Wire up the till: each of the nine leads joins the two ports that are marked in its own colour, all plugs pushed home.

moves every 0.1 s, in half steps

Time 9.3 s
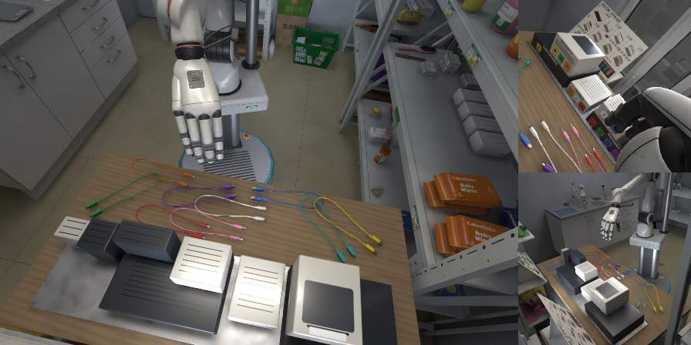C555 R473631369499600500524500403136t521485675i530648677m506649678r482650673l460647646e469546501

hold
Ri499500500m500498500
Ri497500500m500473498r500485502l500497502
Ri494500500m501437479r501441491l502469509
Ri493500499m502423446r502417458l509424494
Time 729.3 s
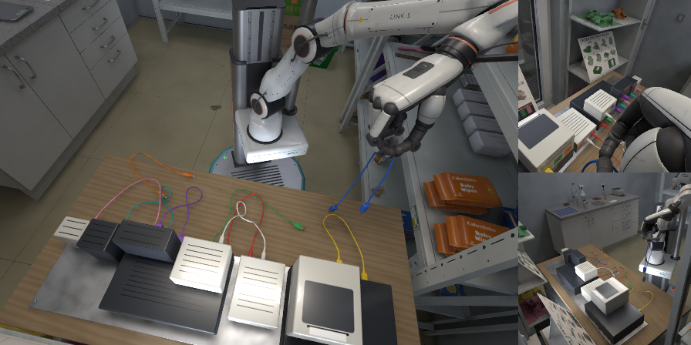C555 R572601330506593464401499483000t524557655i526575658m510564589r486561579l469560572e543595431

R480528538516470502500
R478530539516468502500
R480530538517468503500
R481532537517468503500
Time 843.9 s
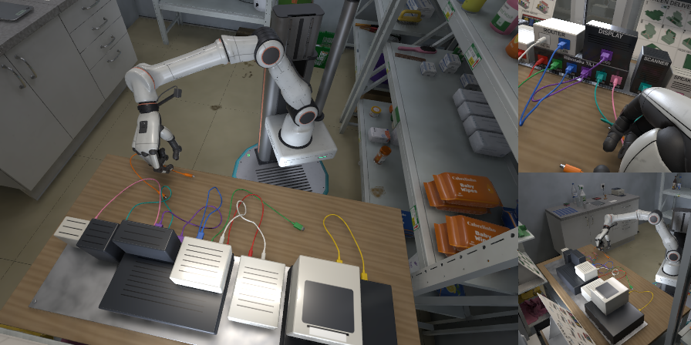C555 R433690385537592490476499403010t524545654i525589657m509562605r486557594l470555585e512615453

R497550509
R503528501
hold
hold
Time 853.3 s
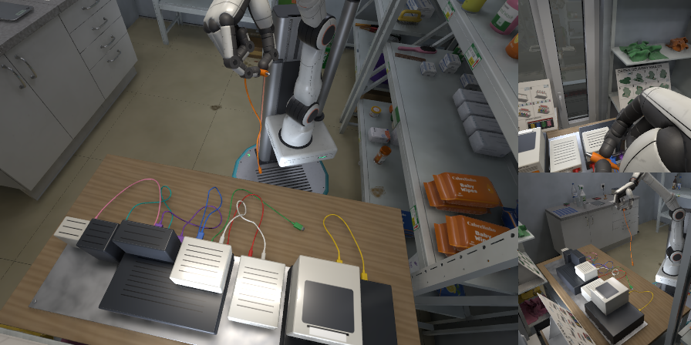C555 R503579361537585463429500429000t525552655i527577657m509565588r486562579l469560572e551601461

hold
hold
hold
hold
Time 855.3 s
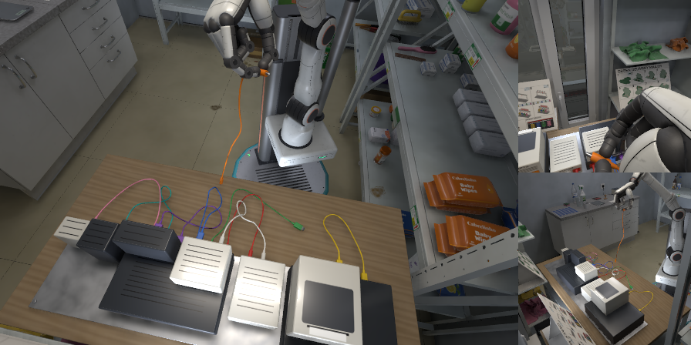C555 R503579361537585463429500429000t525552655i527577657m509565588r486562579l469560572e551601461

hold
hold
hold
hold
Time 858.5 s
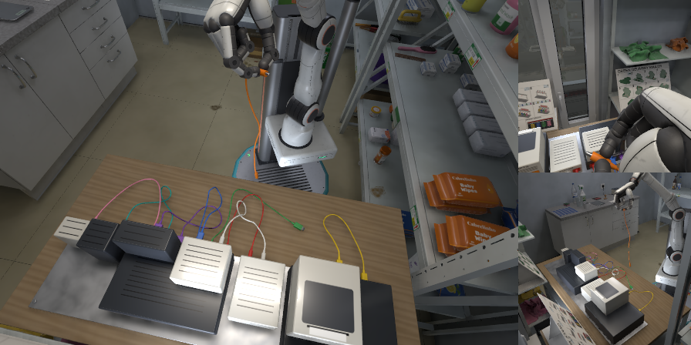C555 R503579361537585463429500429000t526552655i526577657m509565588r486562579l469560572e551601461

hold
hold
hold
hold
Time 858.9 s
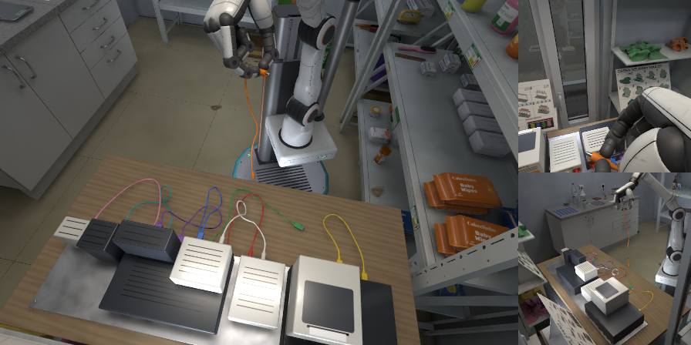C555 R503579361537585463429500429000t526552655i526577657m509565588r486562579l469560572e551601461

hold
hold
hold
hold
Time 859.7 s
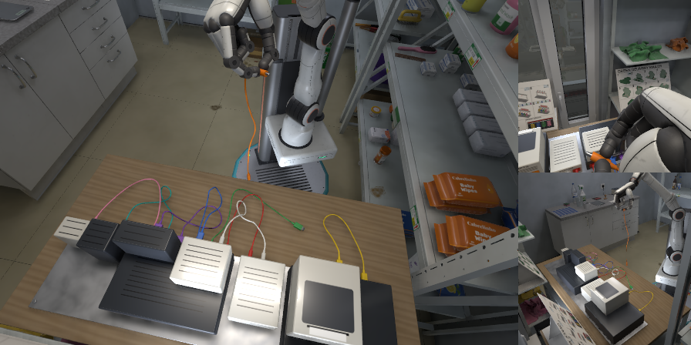C555 R503579361537585463429500429000t526552655i526577657m509565588r486562579l469560572e551601461

hold
hold
hold
hold
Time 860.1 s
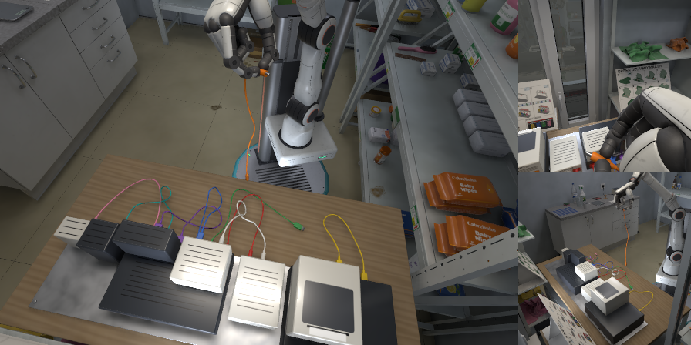C555 R503579361537585463429500429000t526552655i526577657m509565588r486562579l469560572e551601461

hold
R526500495t501512494i502490495
R551500490t501513493i502489494
R577498485497500499500t501515492i502487493
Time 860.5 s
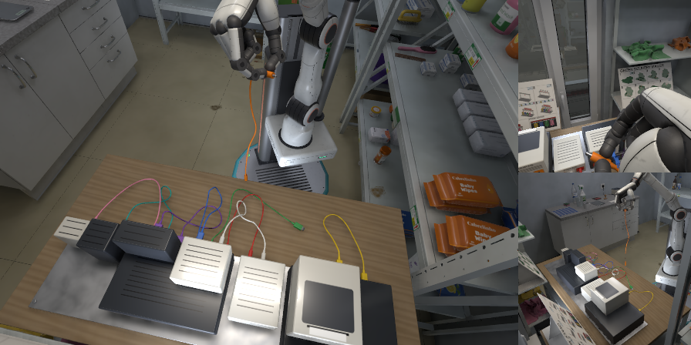C555 R508579360538585463429500429000t526552655i527577657m509565588r486562579l469560572e554601463

R589498482t502518490i503485491
R596498482499498498500t502515492i503487493
R596498482t502518491i502484491
R595500480t503520489i500481488
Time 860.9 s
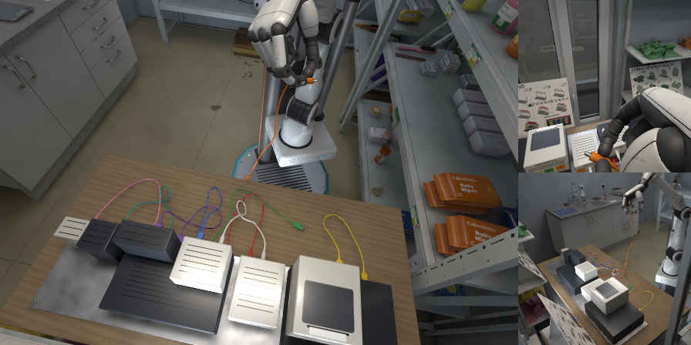C555 R527579356538584462430500429000t525552655i530577657m509565588r486562579l469560572e559601470

R595500480499498498500t504523487i501479486
R593498481t504525485i501477484
R590500480498498497500t505527483i505475483
R592502479i505475483
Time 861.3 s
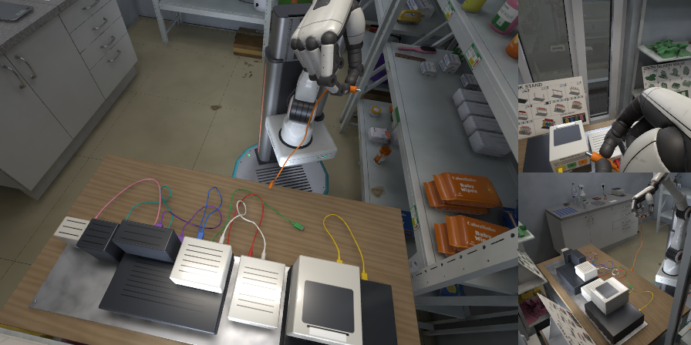C555 R546579352539584462430500428000t525553654i527577657m509565588r486562579l469560572e559601474

R593502481
R596502482499498498500
R593504481498498497500
R592504479
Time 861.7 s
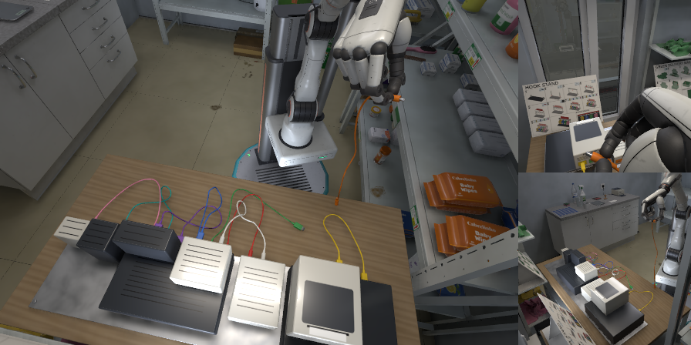C555 R569580346540583461431500428000t525553654i526577657m509565588r486562579l469560572e557601473

R592506479498498497500
R593506481
R594504483498496497500
R593506481
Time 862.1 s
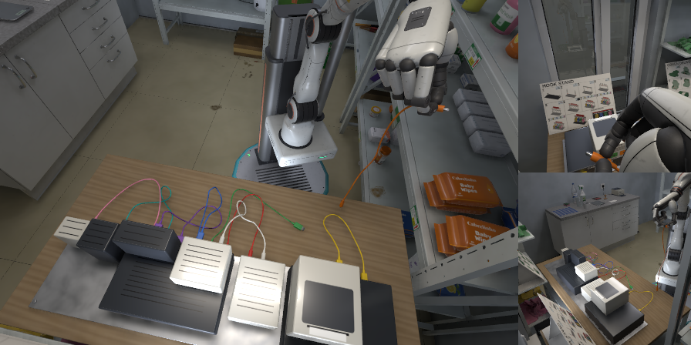C555 R589581342541582460431499427000t525553654i526577657m509565588r486562579l469560572e558601467

R592506479
R592506479
R589504482498496497500
R572504485
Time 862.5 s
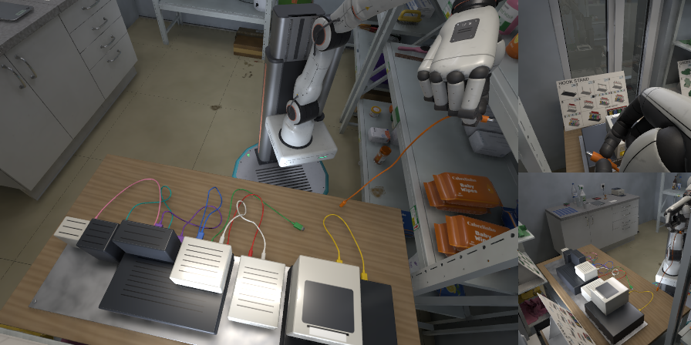C555 R610582338542582460432499427000t525553654i526577657m509565588r486562579l469560572e563602457

R548502492
R522500497
hold
Rt505525485i505476484
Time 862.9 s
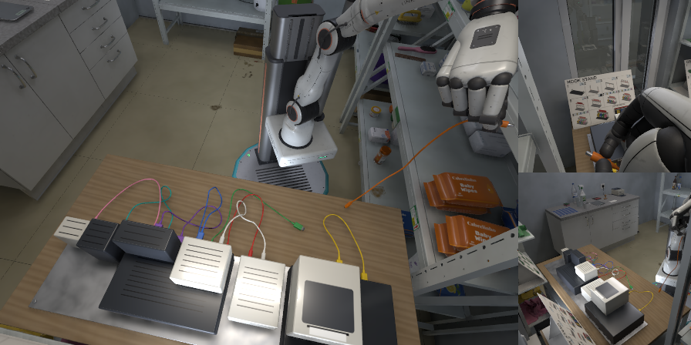C555 R617583336543581460433499426000t525553654i526577657m509565588r486562579l469560572e566602454

Rt504521488i504480487r500500499
Rt503517491i503484490m500500499r500500498l500500499
Rt503512494i502488493
R496498501r499500499
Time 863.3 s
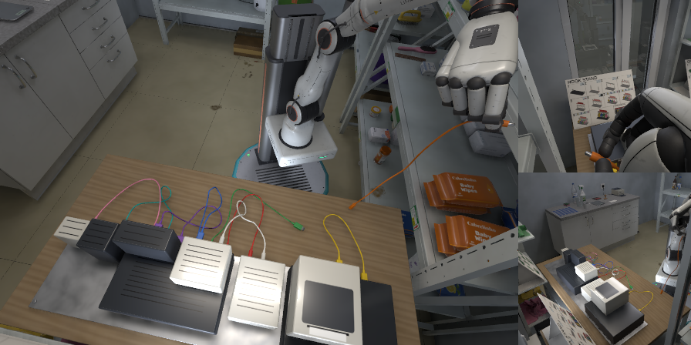C555 R617583336543581460433499426000t525553654i528577658m509565588r486562578l468560571e566602455

Ri501487492m500500501r499500500l501500501
R497496502
hold
hold
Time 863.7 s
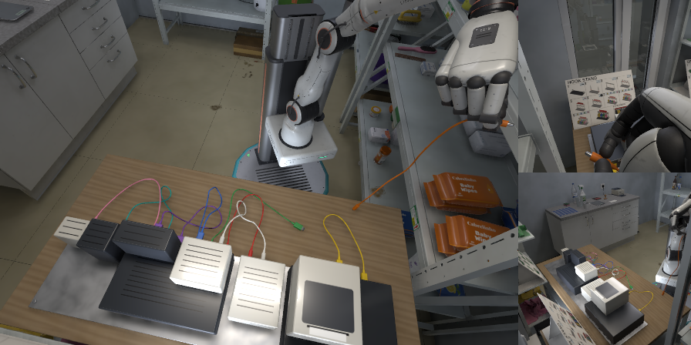C555 R616582336543581460433499426000t526553654i527577658m509565589r485561578l468560572e566602454

hold
hold
hold
hold
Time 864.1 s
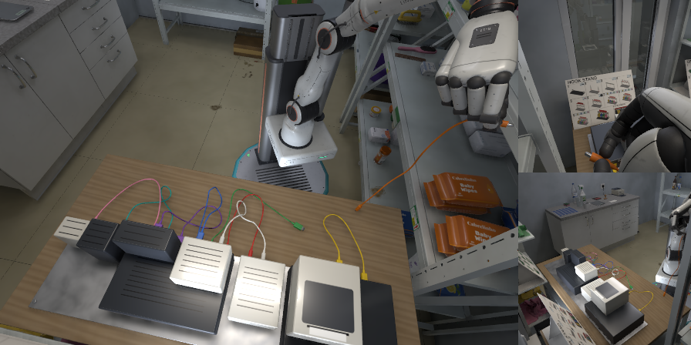C555 R616582336543581460433499426000t526552655i527577658m509565589r485561578l468560572e566602454

hold
hold
hold
hold
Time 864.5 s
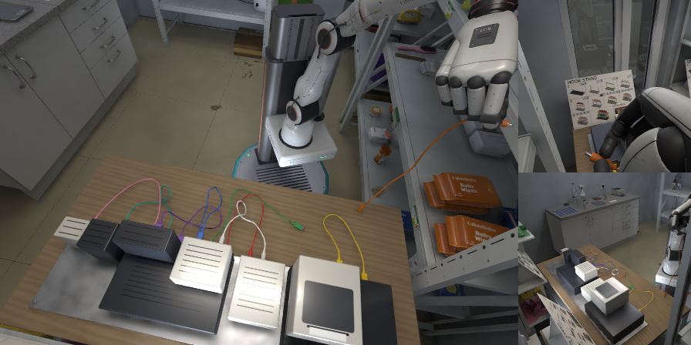C555 R616582336543581460433499426000t526552655i527577657m509565589r485561578l468560572e566602454

hold
hold
hold
hold
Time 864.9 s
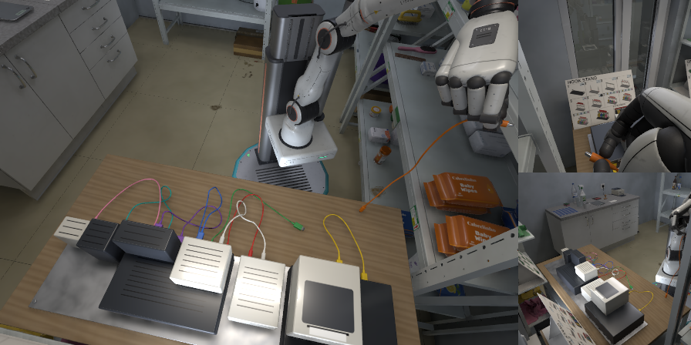C555 R616582336543581460433499426000t526552655i527577657m509565589r485561578l468560572e566602454

hold
hold
hold
hold
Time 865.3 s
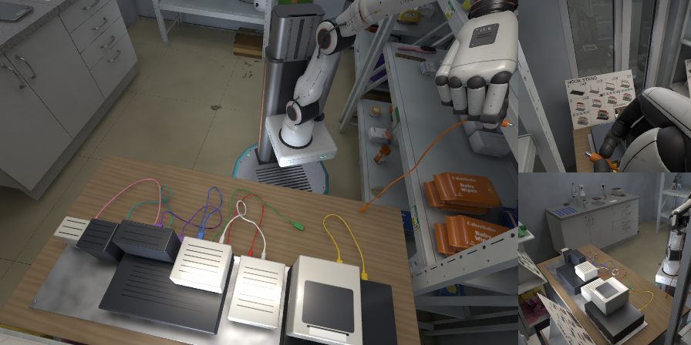C555 R616582336543581460433499426000t526552655i527577657m509565589r485561578l468560572e566602454

hold
hold
hold
hold
hold
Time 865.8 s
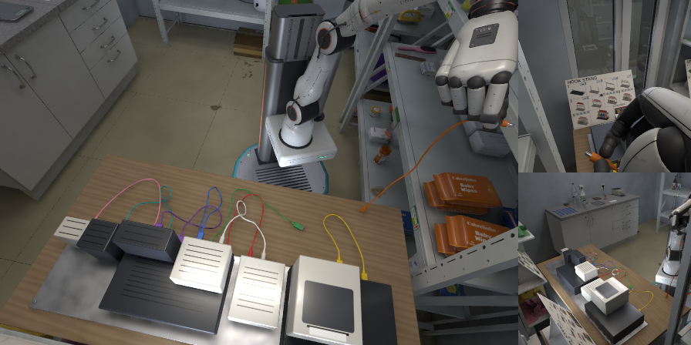C555 R616582336543581460433499426000t526552655i527577657m509565589r485561578l468560572e566602454

hold
Rt501514492i502488493r500500501
R496500501
R482508502
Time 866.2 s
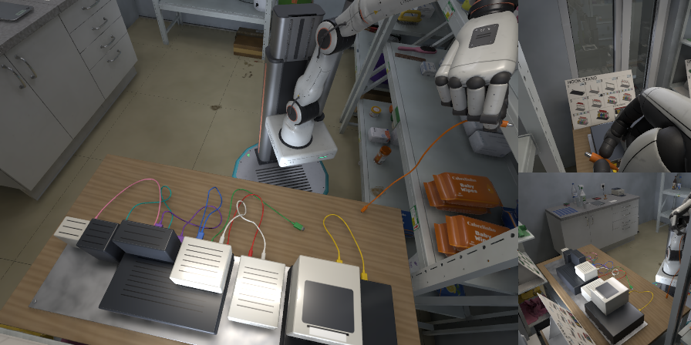C555 R616583336543581460433499426000t526552655i527577657m509565589r485561579l468560572e566602455

R466518506
R443530509502502499500t501516491i502486492
R428538512503504501500t501519489i502483490
R420544510505510504500t501522488i502481488
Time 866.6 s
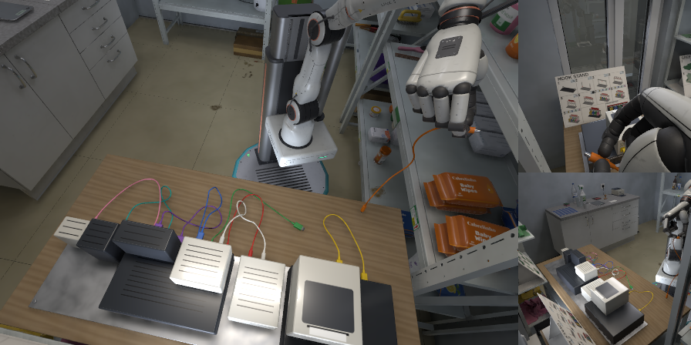C555 R604590338543582461432500427000t526552655i529577658m509565589r485561579l468560572e559601464

R421544512507514507500t502524486i502478486
R422546509511518509500t503526484i503476483
R422544509512518511500t504528483i505474482
R423546508512518511500i506474482
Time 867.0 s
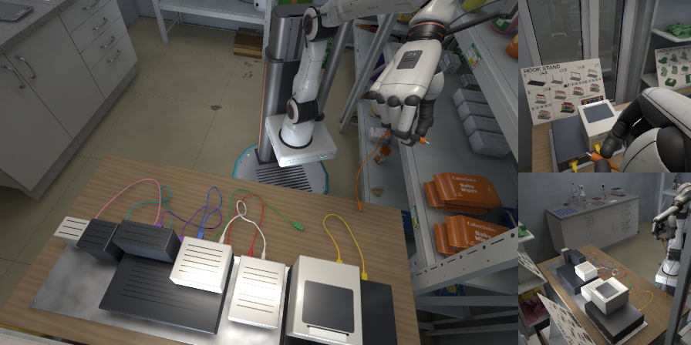C555 R589599340535586462424501435000t525552655i526577658m509565589r485561579l468560572e556601471

R423546508514518510500
R423546508514518510500
R421546507512520511500
R423546508512520511500
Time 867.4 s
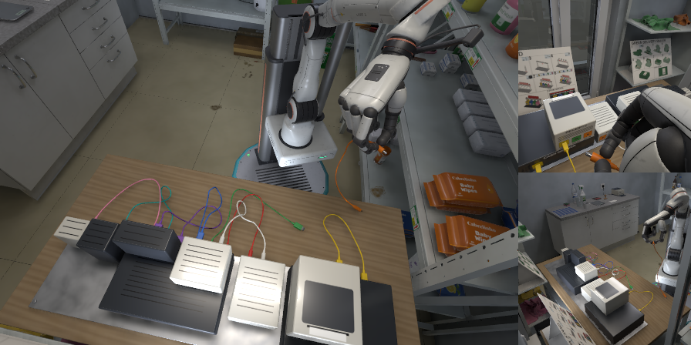C555 R572609342525591465416502445000t525553655i526577658m509565589r485561579l468560572e555601474

R424548505512518511500
R426552504512518511500
R427554506511520509500
R432558502508522509500
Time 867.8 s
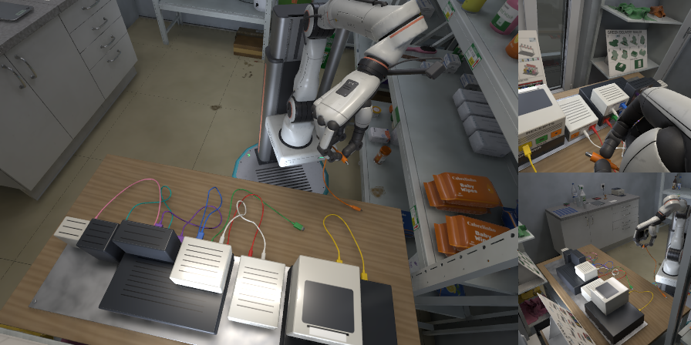C555 R553622344514595471409501458000t525553655i526577658m509565589r485561579l468560572e556601476

R436560502505526511500
R440566500502528513500
R446568498500528514500
R447572497501528512500
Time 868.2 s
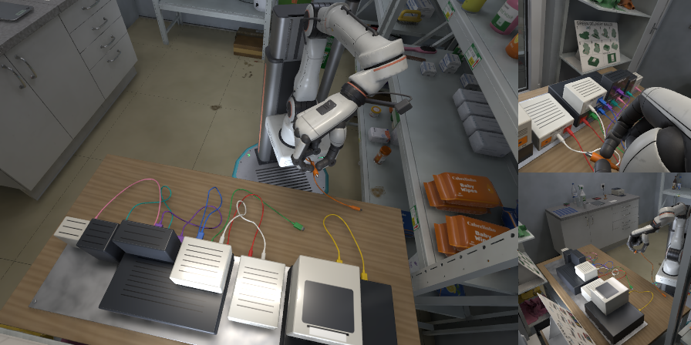C555 R540637344501595470403493477000t525553655i526577658m509565589r485561579l468560572e556601476

R449576496501528512500
R452576493501528512500
R456578491501528512500
R461578488501528512500
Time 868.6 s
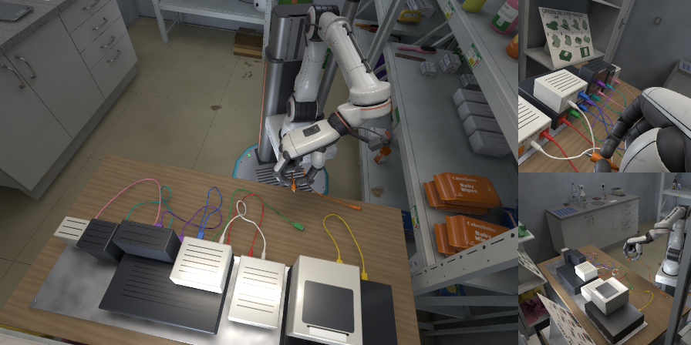C555 R529654342488595471401486497000t525553655i526577658m509565589r485561579l468560572e557601471

R466582485501528512500
R474582476502524511500
R484582470501520509500t504527483i506475482
R493580461499514506500t503526484i505476484r500500499
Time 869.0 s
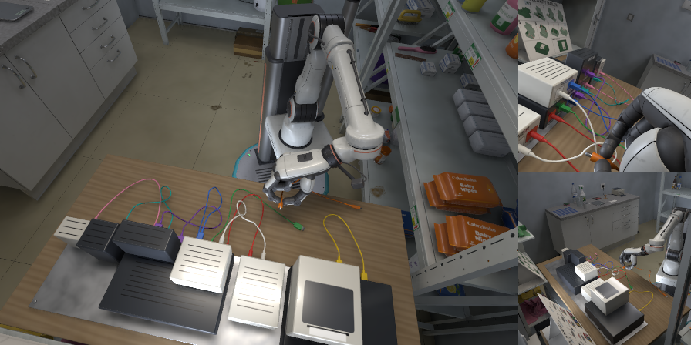C555 R524671337477594475403480513000t525553655i526577658m509565589r485561579l468560572e559601457

R504578456499506503500t504528483i506474482
R508574451
R508570447
R505560446
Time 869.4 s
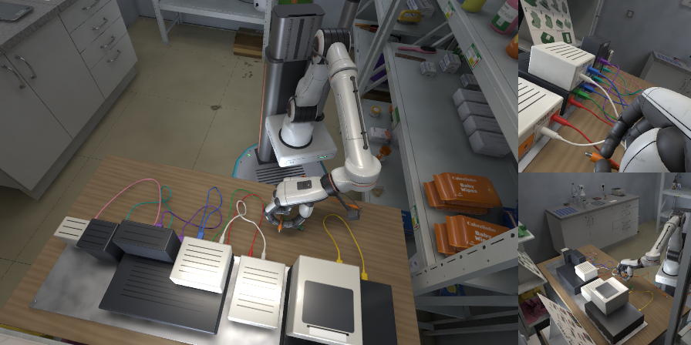C555 R525688326476594476403479515000t525553655i526577658m509565589r486561579l469560572e561605442

R501544451
R498530461
R496520472
R496508483
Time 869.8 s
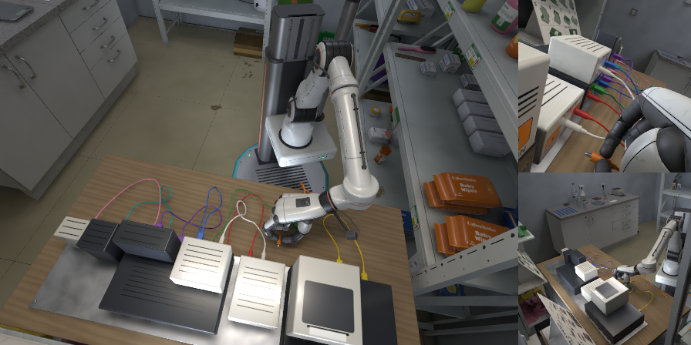C555 R524695318476594476403479515000t525553655i526577658m509565589r486561579l469560572e562608431

R499500496t504527483i506475482
Rt503523486i505478486m500500499r500501499l500500499
Rt502519489i504482489m500501497r500502498l500501498
Rt501515492i503486492
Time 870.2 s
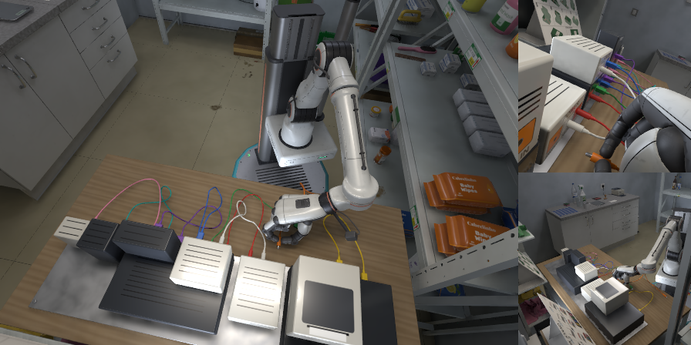C555 R525695317476594475403479514000t525552655i526577658m509565587r486563578l468561570e562609431

Rt501513492i503488492m500500499r500500499l501500500
Rm500499502r500499500l501499501
R501498502
hold
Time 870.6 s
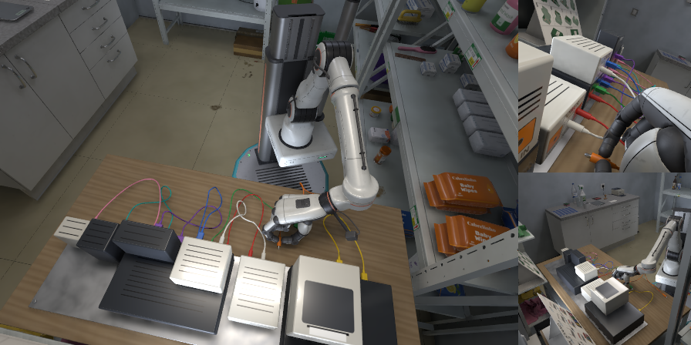C555 R525695317476594475403479514000t525552655i528577657m509565588r486562578l468560571e562609431

Ri501488493r499500501l501500501
hold
hold
hold
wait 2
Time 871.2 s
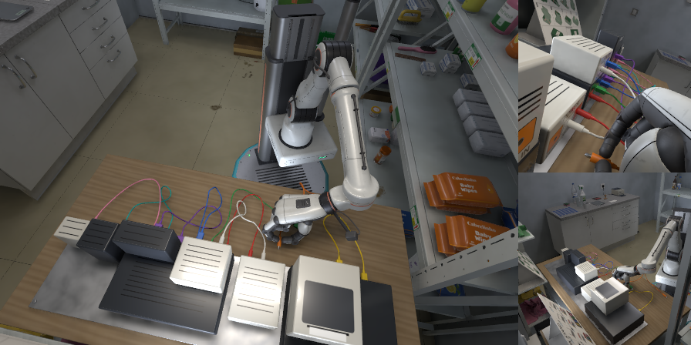C555 R525695317476594475403479514000t525552655i527577657m509565588r485562579l468560572e562609431

hold
R498498494
R496498483498502501500
R495500474496502501500
R494500470494502502500
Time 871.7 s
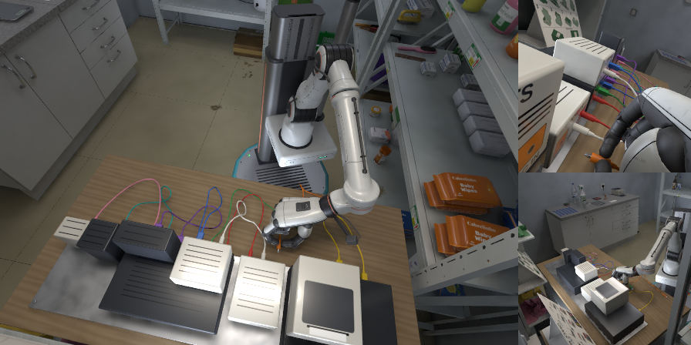C555 R524695314476593474403479516000t525552655i527577657m509565588r485562579l468560572e562610428

R493498468494504502500
R493498468494504502500
R495500474496502501500t503515492i502486492m500500501
R497500485t503518490i503484490
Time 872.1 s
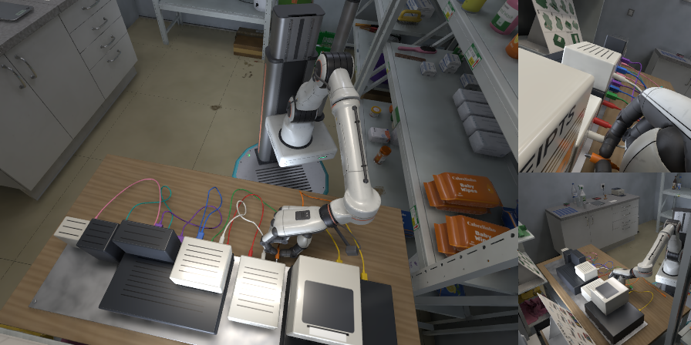C555 R523695307474592472404479519000t525552655i527577657m509565588r485562579l468560572e562613422

R498498494497500499500i503484491
Rt503515492i503487492
Rt502514493i502488493
hold
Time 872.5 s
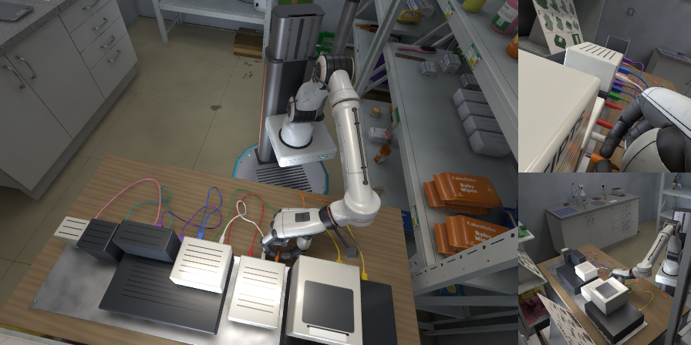C555 R523695306474592471404479519000t525552655i526577657m509564589r485562579l468560572e562613422

hold
R500498500
R501498497
R501498497
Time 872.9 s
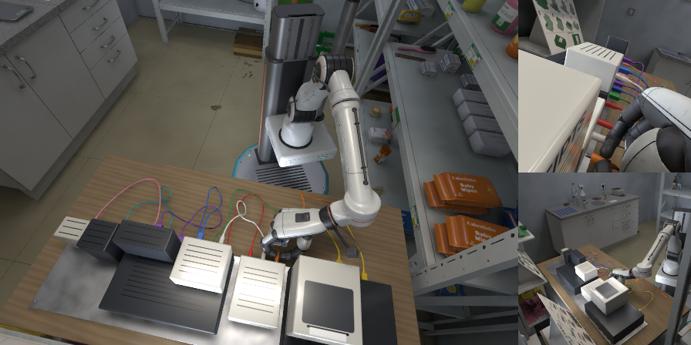C555 R523695306474592471404479519000t524552655i526577657m509564589r485562579l468560572e562613422

R501498497
R499498498
R498498497
hold
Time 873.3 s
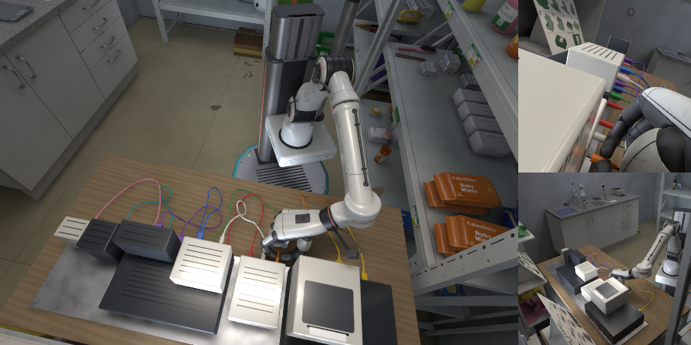C555 R523695305474592471404479519000t524552655i526577658m509564589r485562579l468560572e562614421

hold
Rt503517491i503485491
R500498500t504519489i504483489
Rt504523487i504479487
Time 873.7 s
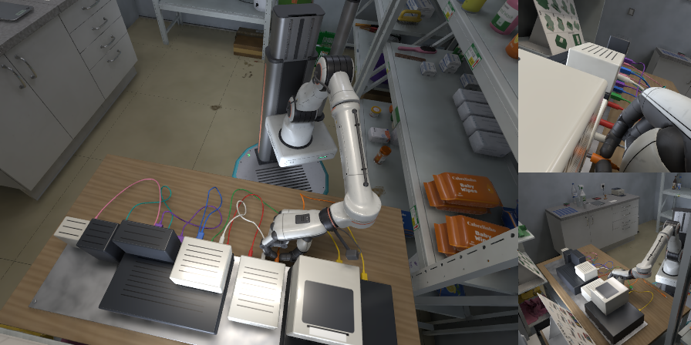C555 R523695305474592471404479519000t524552655i526577657m509565589r485562579l468560572e562614421

Rt504526485i505477485
R499498498t505528483i506474483
R498498494498500501500i505474482
R500498493
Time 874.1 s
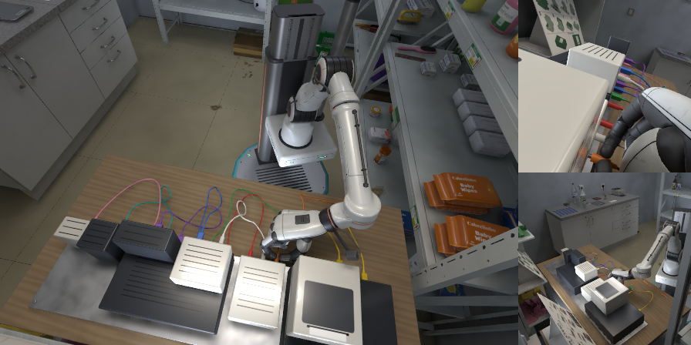C555 R522695304474592470404479519000t524553655i526578658m509565589r485562579l468560572e562614420

R500498493
R499498491497498499500
hold
R498498494
